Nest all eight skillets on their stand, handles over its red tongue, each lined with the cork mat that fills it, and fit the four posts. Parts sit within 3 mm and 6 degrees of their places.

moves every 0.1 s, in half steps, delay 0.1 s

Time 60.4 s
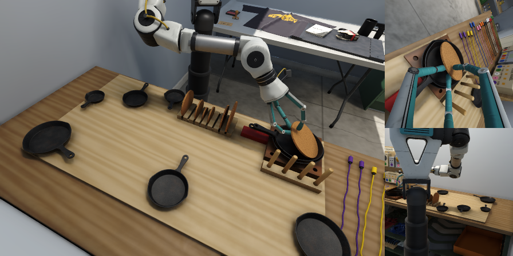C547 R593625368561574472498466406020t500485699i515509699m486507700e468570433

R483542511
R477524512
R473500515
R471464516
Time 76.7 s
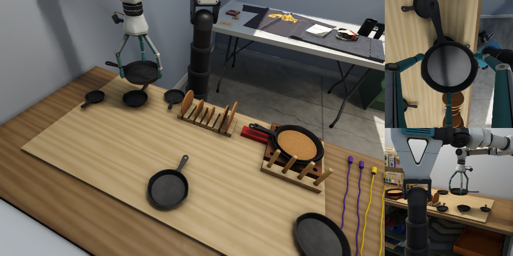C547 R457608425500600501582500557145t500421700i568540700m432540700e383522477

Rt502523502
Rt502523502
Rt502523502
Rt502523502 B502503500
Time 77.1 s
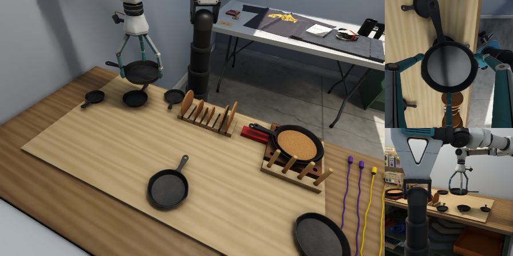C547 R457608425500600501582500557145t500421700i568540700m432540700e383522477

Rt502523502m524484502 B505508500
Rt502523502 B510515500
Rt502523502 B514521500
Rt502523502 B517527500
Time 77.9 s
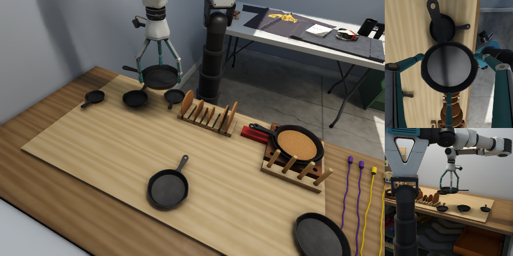C547 R481608416500600500582500557145t500421700i568540700m432540700e407523467

Rt502523502 B533549500
Rt502523502 B535553500
Rt502523502 B536556500
Rt502523502 B537559500
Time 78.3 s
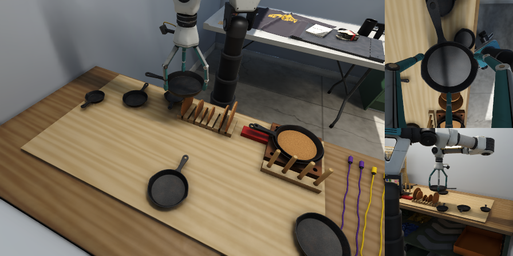C547 R506608406500600501582500557145t500421700i568540700m432540700e432523457

Rt502523502 B539560500
Rt502523502 B539561500
Rt502523502 B539561500
Rt502523502m523484502 B539561501
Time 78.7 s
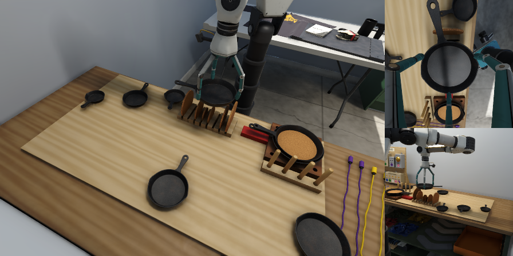C547 R539608394500600501582500557145t500421700i568540700m432540700e461523446

Rt502523502 B539560500
Rt502523502 B538559500
Rt502523502 B537557500
Rt502523502 B535554500
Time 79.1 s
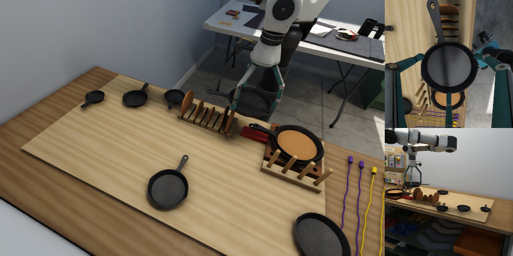C547 R563608384500600501582500557145t500421700i568540700m432539700e489522435

Rt502523502m523485502 B532550500
Rt502523502 B530546500
Rt502523502 B527542500
Rt502523502 B524538500
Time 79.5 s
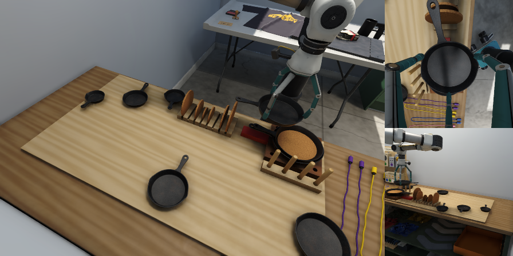C547 R586608375500600501582500557145t500421700i568540700m432539700e512522427

Rt502523502 B521533501
Rt502523502i474481501 B518527500
Rt502523502 B514521500
Rt502523503i474481502 B510515500
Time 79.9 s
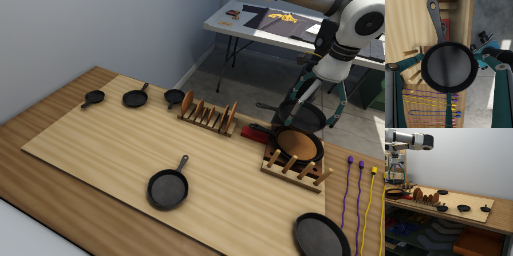C547 R601608369500600501582500557145t500421700i568540699m432539700e525522421

Rt502523502 B506509500
Rt502523502
Rt502523502
Rt502523502
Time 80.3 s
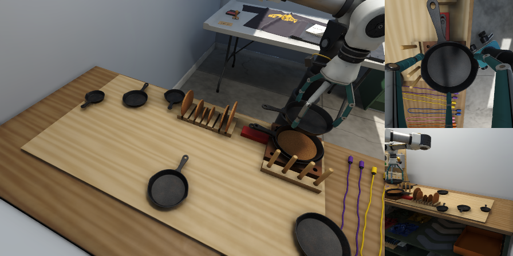C547 R602608369500600501582500557145t500421700i568540699m432539700e528521421

Rt502523502
Rt502523502
Rt502523502
Rt502523502
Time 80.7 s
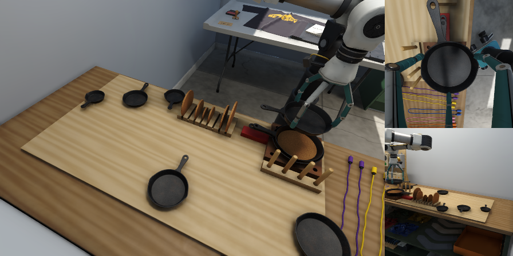C547 R602608369500600501582500557145t500421700i568540699m432539700e528522420

Rt502523502
Rt502523502
Rt502523502
Rt502523502
Rt502523502m522486502
Rt502523502
Rt502523502
R503502504t502523502
R504514505t502523502
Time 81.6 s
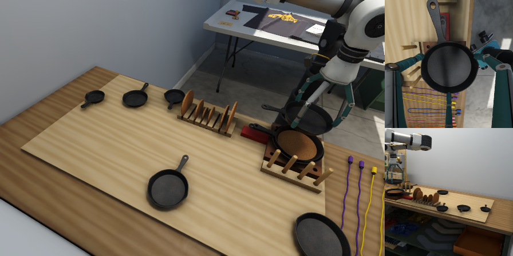C547 R602608369500600500582500557145t500421700i568540699m432540700e528522420

R505534507t502523502
R506552510497498501500t502523502
R508560511t502523502
R508554511t502523502
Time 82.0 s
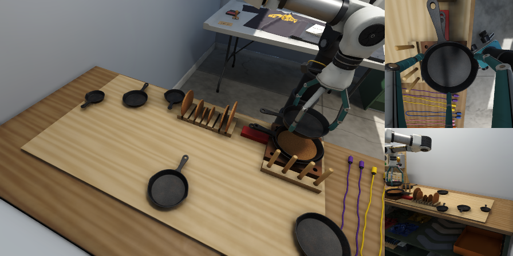C547 R602616370500600500582500558145t500421700i568540699m432540700e528525419

R507536508t502523502
Rt502523502
Rt502523502
Rt502523502
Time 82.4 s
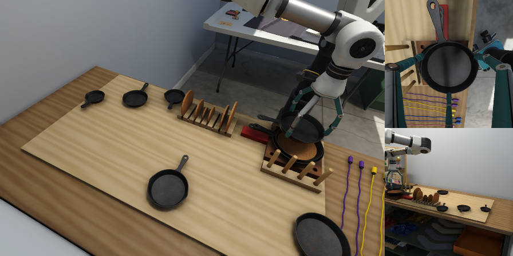C547 R603621370500600499582501558145t500421700i568540699m432540700e529527419

Rt502523502
Rt502523502
Rt502523502
Rt502523502
Rt502523502
Rt502523502
Rt502523502
Rt502523502
Rt502523502
Rt502523502
R503496502t502523502i474480502
Rt502523502
Rt502523502
Rt502523502
Rt502523502
Rt502523502
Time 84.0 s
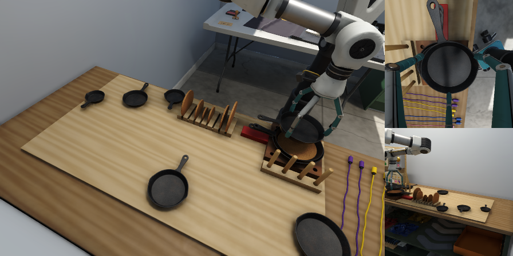C547 R603622370500600499582501558145t500421700i568540699m432540700e529527419

Rt502523502
R503496499t502523502
R504504484t502523502
R505516471t502523502
R505532462t502523502
R505542462500500500500t502523502
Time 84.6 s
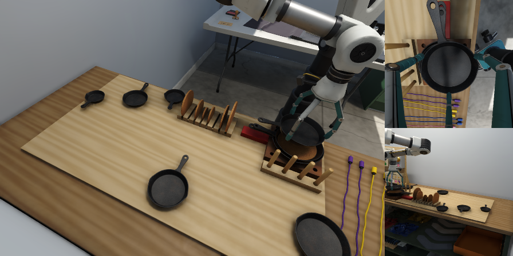C547 R604625366500600500582500558145t500421700i568540699m432540700e530530417

R505540475t502523502
R502532488t502523502
R501518498t502523502
Rt502523502
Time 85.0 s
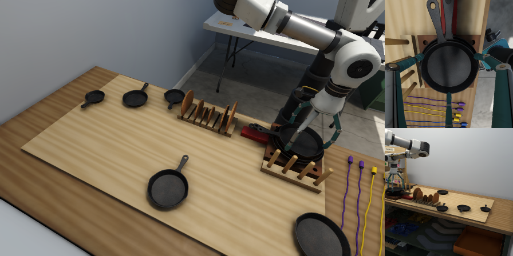C547 R604631363500600500582500558145t500421700i568540699m432540700e532534415

Rt502523502
Rt502523502
Rt502523502
Rt502522502i475482502m521486502
R503496504500500500500t501510502i488491502m510494502
Rt500499500i501500500m500501500
R503492502i501500500m499500500
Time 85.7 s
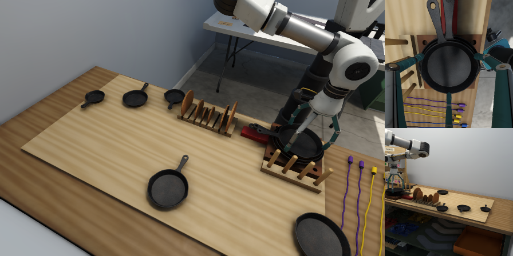C547 R604632363500600500582500558147t500420700i569540699m431540700e532535415

R502490501t500499500i501501500m499501500
R501484503t500498500i501500500m499500500
R501480503t500497500i502501500m497501500
R501466503t500492500i507504500m492504500
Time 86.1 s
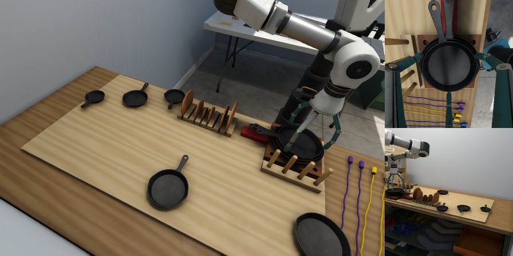C547 R604629363500600500582500558154t500417699i572542699m428542700e532534415

R503450504t500492500i507504500
R503440504
R503436504
R503444504
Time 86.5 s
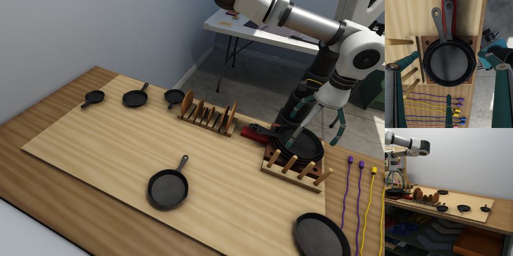C547 R604622363500600499582500558168t500409699i579545699m422545700e531530415

R503458504
hold
R502488501
hold
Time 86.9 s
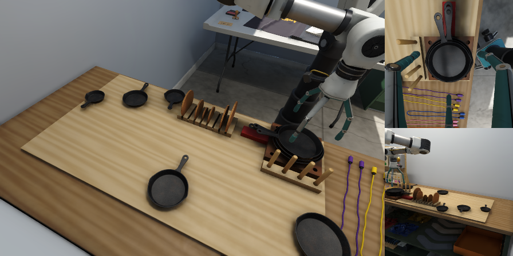C547 R604617363500600500582500558168t500409699i579545699m422545700e530529416

hold
hold
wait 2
R501490503500506500500t500504500i496498500m502499499
R499482506500514500500t500509500i491495500m507496499
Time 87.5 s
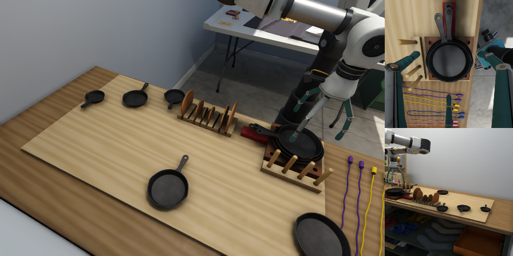C547 R604616363500600500582500557166t500411699i577545699m423545700e530529416

R488472509500528500500t500512500i489494500m510494500
R476470514500538500500t500512500i489494500m511494500
R464472519500544500500t500512500i489494500m511494500
R458478522500548500500t500512500i489493500m511494500
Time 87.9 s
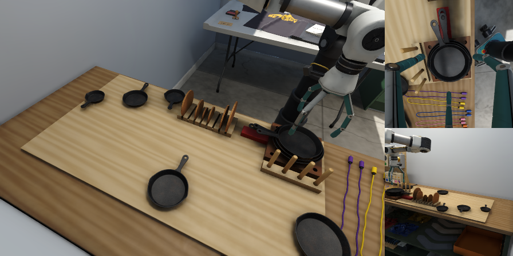C547 R600612364500600500591500542133t500427700i563536699m437537699e528524419

R454482525500550500500t500512500i489493500m511493500
R452484524500550500500t500512500i489493500m511493500
R451488526502550501500t500512500i489494500m511494500
R451490526500550500500t500512500i489494500m511494500
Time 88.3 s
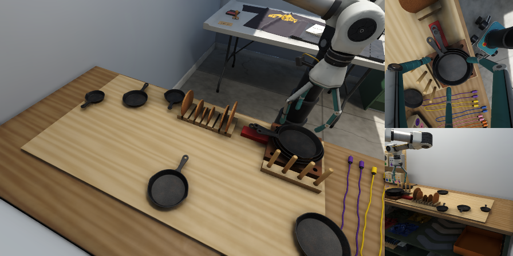C547 R592610368500600500599500515099t500444700i548528699m451528699e525516426

R451492526500550500500t500512500i489494500m511494500
R451492526500550500500t500512500i489494500m510494500
R451494526500550500500t500512500i490494500m510494500
R451494526502550501500t500512500i490494500m510494500
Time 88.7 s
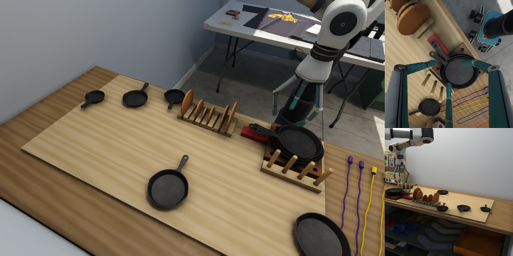C547 R583609372500600500599500483064t500462700i533519699m466520699e523507434

R450496525502550501500t500512500i490494500m510494500e494454547
R450496525499550502500t500512500i490494500m510494500e496458548
R451496526499550502500t500505500i492495500m510494500
R451496526500550500500t500505500i496498500m504498500
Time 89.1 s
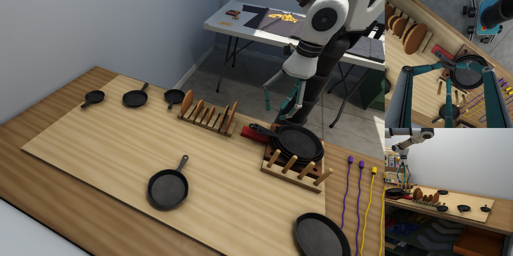C547 R575609376500600500590500456037t500474700i521512699m479512699e523501441

R451496526500550500500t500501500i499500500
R450496525500550500500t500507498i494496498m506497498
R450498527500550500500t500501500i499499500m502499500
R451498526500550500500t500504499i496497499m504497499
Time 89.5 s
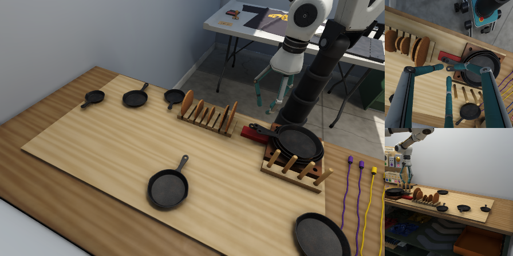C547 R567609380500600500574500433029t500478699i518510699m482511699e523494448

R451498526500550500500t500498501i502501501m498501501
R450498525500550500500i502501501
R450496525500550500500
R451496526502550501500
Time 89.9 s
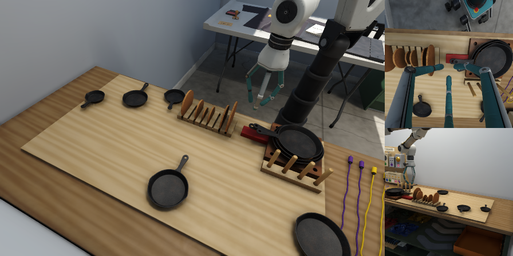C547 R559609383500600500556500417032t500477699i519511699m481511699e524489454

R451496526500550500500
R451498526499550502500e508482534
R451498526499550502500
R452498524500548500500
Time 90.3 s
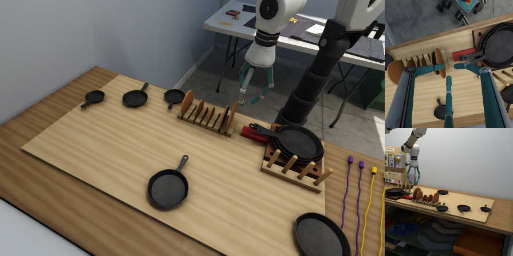C547 R551609387500600500530500405032t500477699i519511699m481511699e526485460

R462496520500540500500
R472496514500530500500
R483498509500518500500
hold
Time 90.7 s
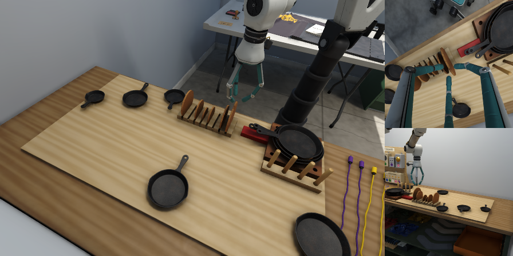C547 R545609390500600500511500401032t500477699i519511699m481511699e527483463

hold
hold
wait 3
R503510502t500505500i496498500m504498500
R503522502501502503500t500505498i493497498m506497498
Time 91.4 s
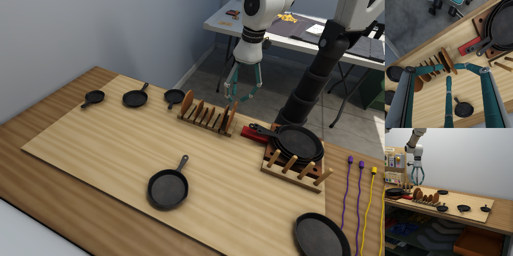C547 R545610390500600500510500400027t500480699i517510699m483510699e527483463

R503536502t500501500i498499500m501499500
R502544501t500502500i498499500m502499500
R502544501t500508498i491495497m509495497
R502536501t500501500i499499500m501500500
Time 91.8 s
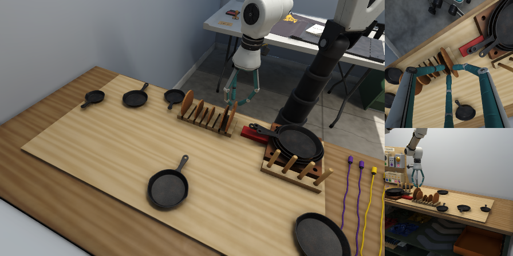C547 R545616390499600501509501400017t500485698i512507698m487508698e526485459

R503522502i503502501
Rm495503503
Rm498501501
hold
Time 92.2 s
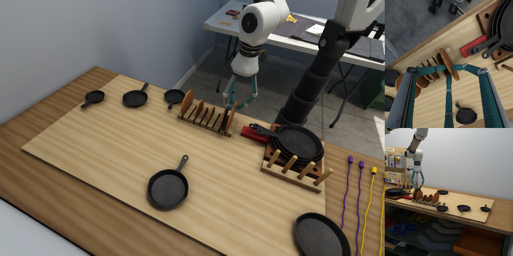C547 R545619390499600501509501400022t500482699i515509699m485509699e525487458

R502498501
hold
hold
hold
R503498499
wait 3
Rt500502500i499499500m502498500
R504498500t500504500i497498500m504497500
hold
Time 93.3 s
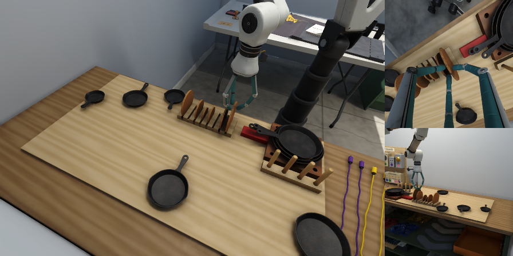C547 R545619390499600500509501400020t500484699i515509699m486508699e525487457

Rt500504500i497498500m504498500
Rt500504500i497498500m504498500
Rt500504500i497498500m504498500
Rt500504500i497498500m504498500
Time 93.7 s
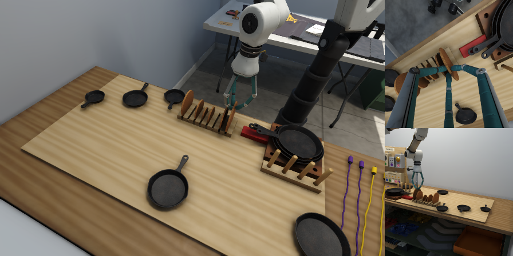C547 R545619390499600500509501400010t500489699i511506699m491505699e525487457

Rt500504500i501500500m504498500
R502496501t500504500m500501500
R502490501t500504500m499501500
R502474501t500504500
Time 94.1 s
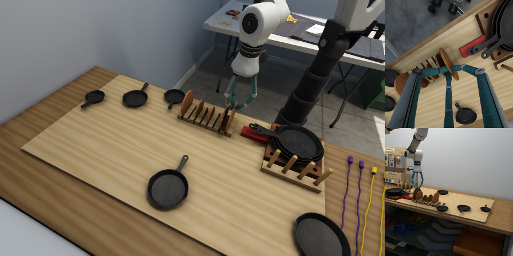C547 R545619390499600501509501400007t500494699i512507700m492505700e525487457

R503454502499500497500t500503499i494497498m506496498e506486526
R507426499496500491500t500508496i485492494m514491494e511474550
R518406496490500481500t500513493i479487490m521488490
R546404482486500472500t500514493i480488491m520489490
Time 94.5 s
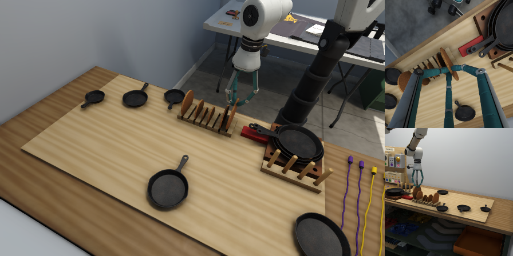C547 R546609389503600498509498400001t500496698i510506699m495502699e527483464

R577420469483500465500t500514494
R602448456482498463500
R615474449482498463500
R621494446482500463500
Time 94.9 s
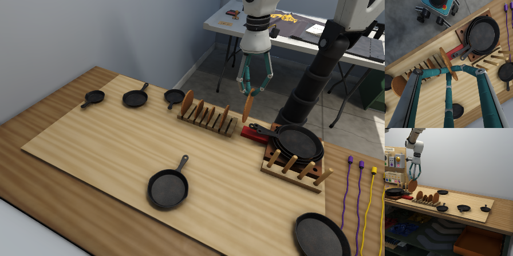C547 R561599382523597489508486401001t500496698i510506699m496502698e528483469

R623508447483500461500e481552469
R624518445483500461500e479558459
R621526446483500461500
R619536447483500461500
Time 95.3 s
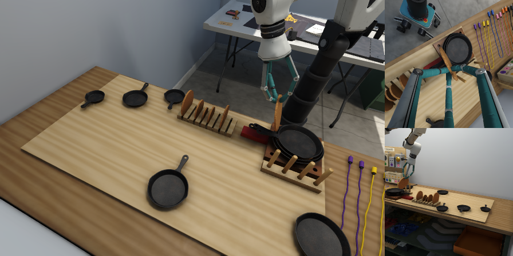C547 R582601373543588480504476403001t500496698i510506699m496502698e524491463

R610544451485500462500
R585550462487500470500
R557548476490500476500
R529536489
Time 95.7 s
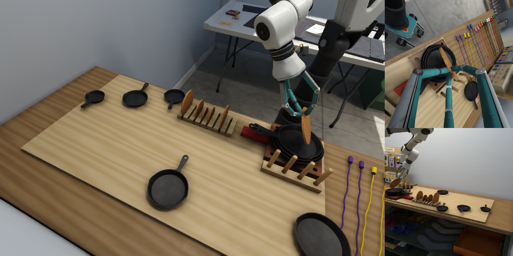C547 R596607366557578474499469405001t500496698i510506699m496502698e522499453

hold
hold
R505500503498500499500
hold
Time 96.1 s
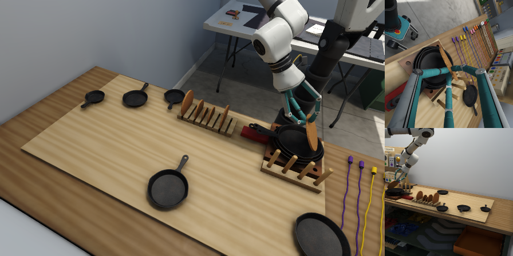C547 R599610365560575473498467406001t500496698i510506699m496502698e522501451

hold
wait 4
R505498503
R507498504
hold
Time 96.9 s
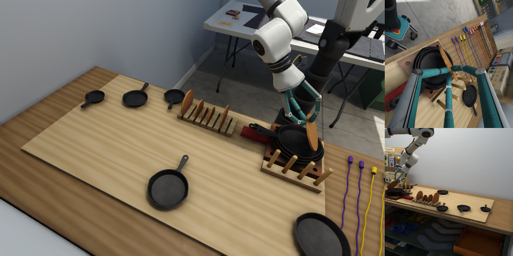C547 R599610365560575472498467406001t500496698i510506699m496502698e522501451

hold
hold
R505506503497498501500
R507514504495494502500
R507522504
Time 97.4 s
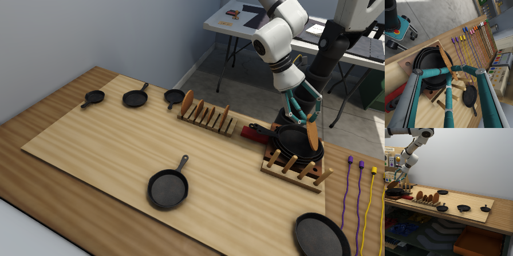C547 R599611365561575472499466406001t500496698i510506699m496502698e522501451

R507522504
R505516503
hold
R503502502
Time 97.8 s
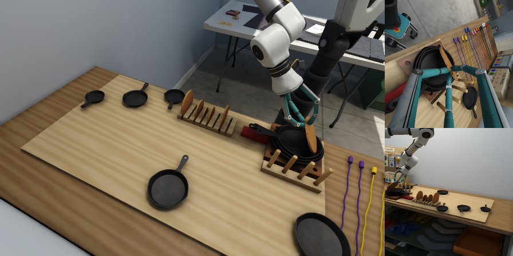C547 R600614365561574472501465406001t500496698i510506699m496502698e522502449

R503500502
hold
hold
R501500503t500507497i490494496m510494496
R498504503503502499500t500501500i500500501m500500501
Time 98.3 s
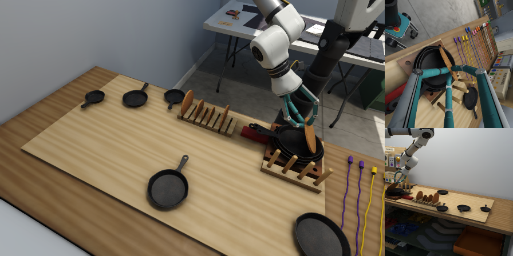C547 R600615365561574472501465406001t500496698i510506699m495503698e522502449

R491512509504504497500t500499500i501500500m499500500
R484522512504506497500t500499500i501501500m499501500
R479532513t500498499i501501499m499501499
R476540514t500497499i502501499m498501499
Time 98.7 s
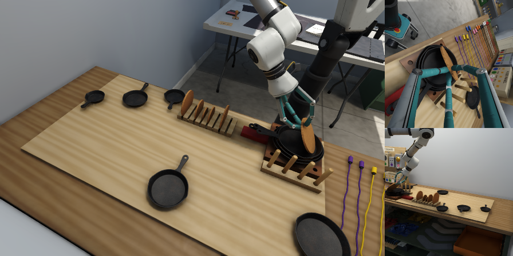C547 R597619367561574472498466406007t500493698i513508699m493504699e522503449

R476546514t500492501i505502500m494504500
R479548513502500501500t500492502m494504501
R483546511i502501501m495503501
R485540510i499499501
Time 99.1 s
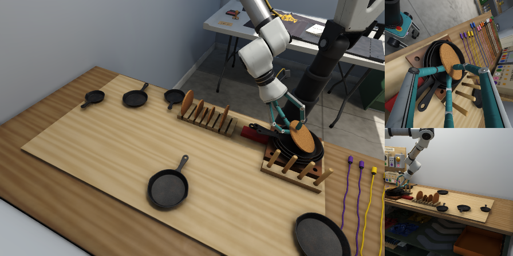C547 R593626369561574472498467406020t500485699i517510699m487508699e522505447

R482522513t500499500i497499500
R473498515i498499500
R472466517
R475442516
